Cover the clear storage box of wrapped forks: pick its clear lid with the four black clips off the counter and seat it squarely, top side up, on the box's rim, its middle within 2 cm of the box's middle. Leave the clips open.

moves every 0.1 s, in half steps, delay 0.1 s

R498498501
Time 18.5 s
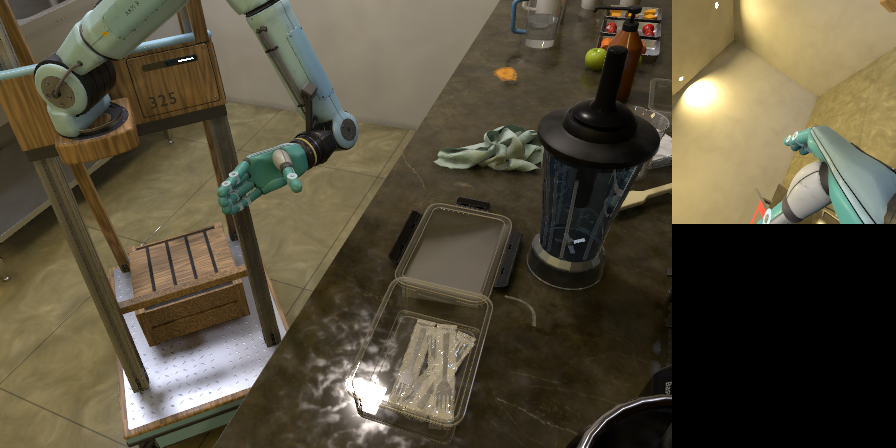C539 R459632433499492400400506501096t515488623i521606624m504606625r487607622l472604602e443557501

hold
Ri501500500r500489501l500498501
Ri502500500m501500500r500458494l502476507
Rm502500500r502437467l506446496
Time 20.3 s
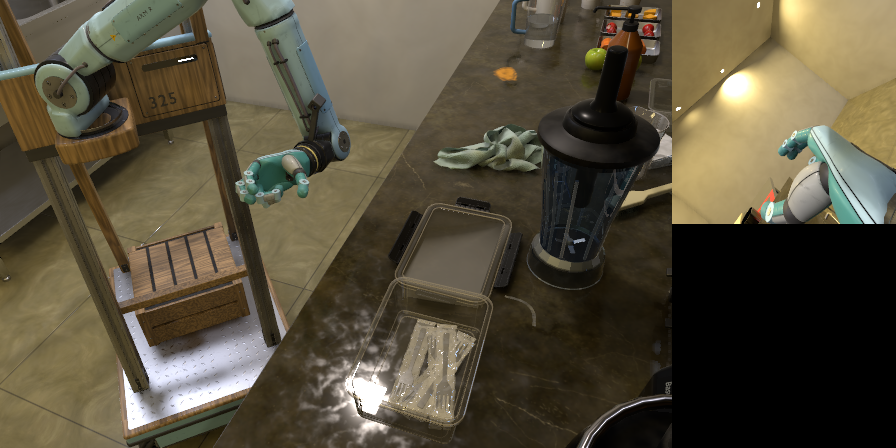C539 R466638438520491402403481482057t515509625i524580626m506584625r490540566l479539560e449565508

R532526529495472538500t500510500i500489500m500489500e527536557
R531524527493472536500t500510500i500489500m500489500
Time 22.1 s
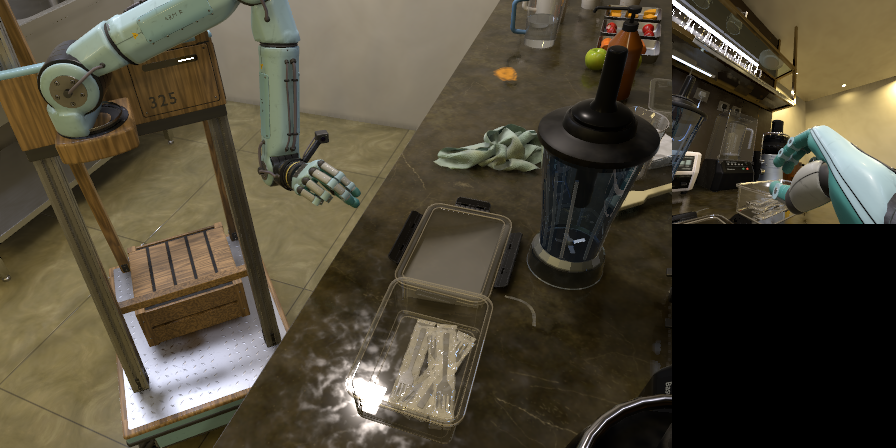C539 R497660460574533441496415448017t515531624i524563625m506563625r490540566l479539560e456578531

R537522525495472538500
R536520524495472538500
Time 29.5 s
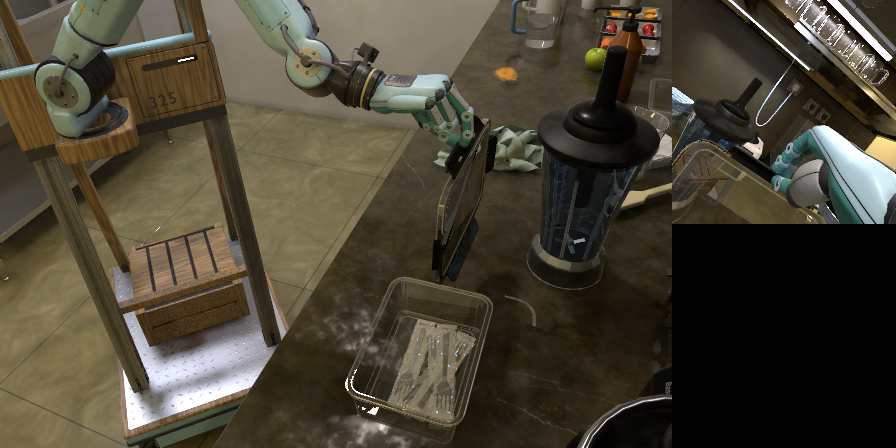C539 R537612423557578475572438468000t516538624i523551625m507551624r490543556l478542551e429541502

R508498363504502509500e504544393
R506496365506502508500e500550388
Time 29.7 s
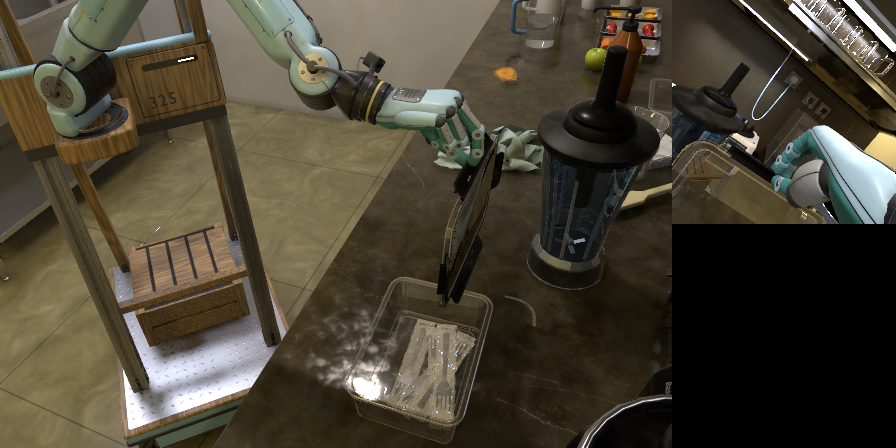C539 R538612411554581476574441467000t516538624i523551625m507551624r490543556l478542551e430545492

R507494366505500507500
R506494375503500508500
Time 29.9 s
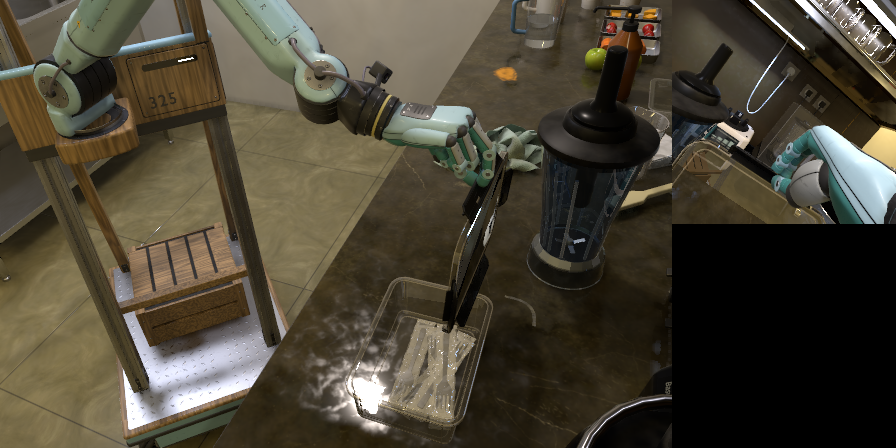C539 R539612399552582477575443466000t516538624i523551625m507551624r490543556l478542551e430550482

R504496386503500508500
R503496413
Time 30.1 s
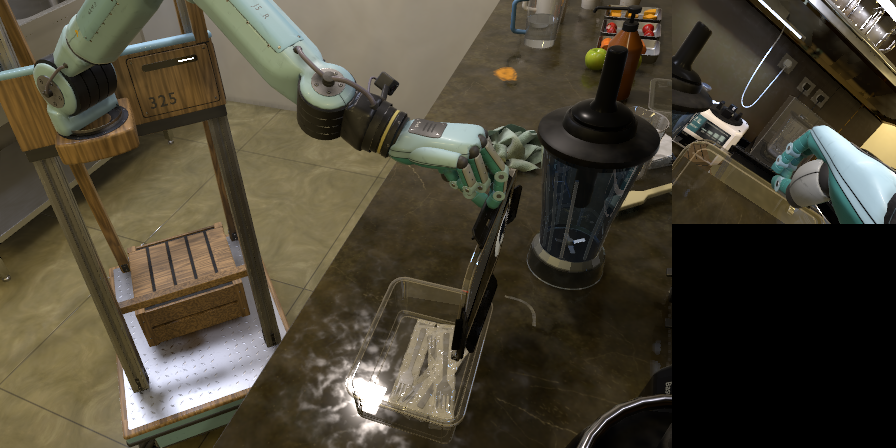C539 R539612389550584478577446466000t516538624i523551625m507551624r490543556l478542551e430556474

R502496440502502503500
R503496469
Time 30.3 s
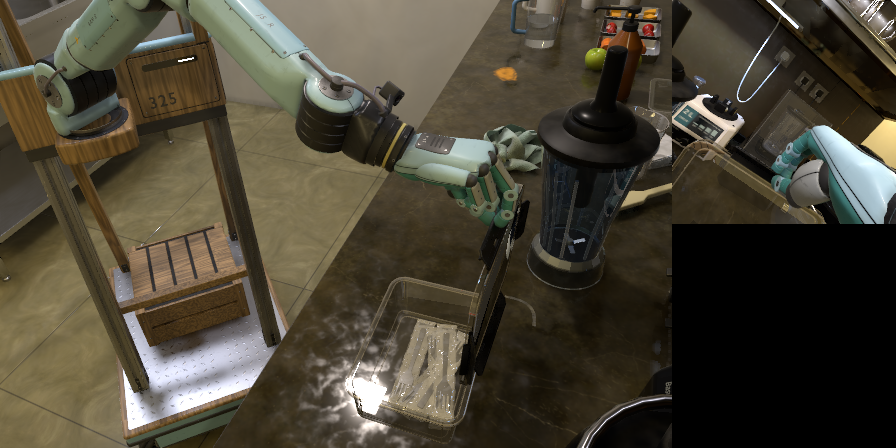C539 R539612382548585479577447465000t516538624i523551625m507551624r490543556l478542551e431560469

hold
R499496498
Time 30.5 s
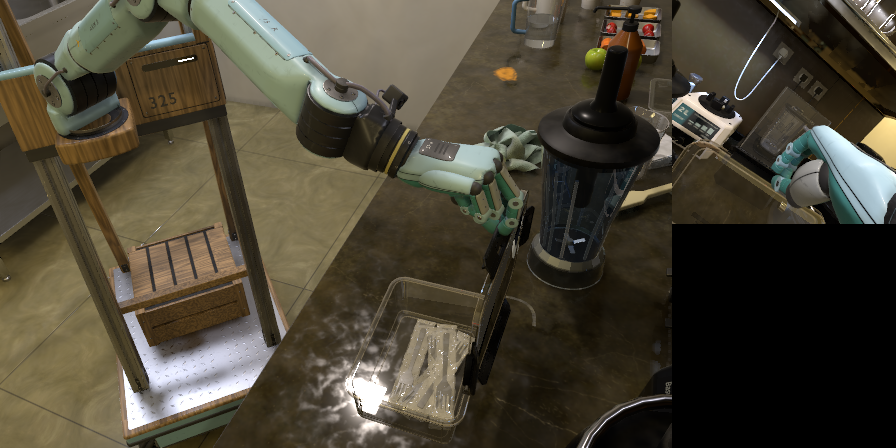C539 R540612380548585479577447464000t516538624i523551625m507551624r490543556l478542551e431562468

hold
hold
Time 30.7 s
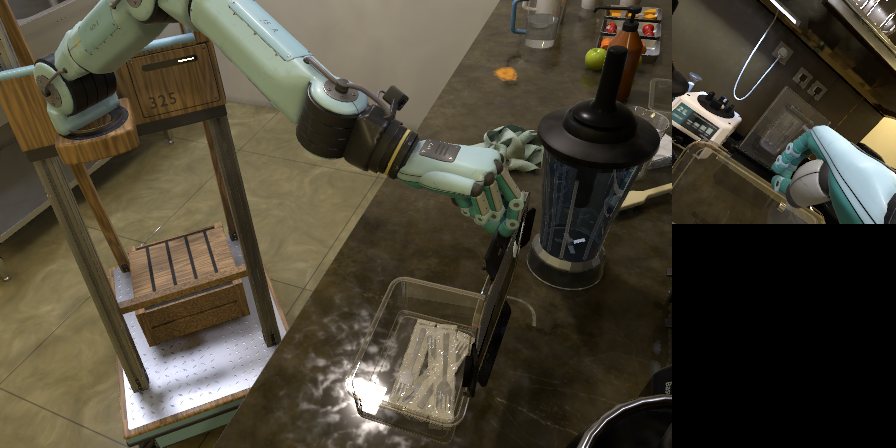C539 R540612380548585478577447464000t516538624i523551625m507551624r490543556l478542551e431562468

hold
hold
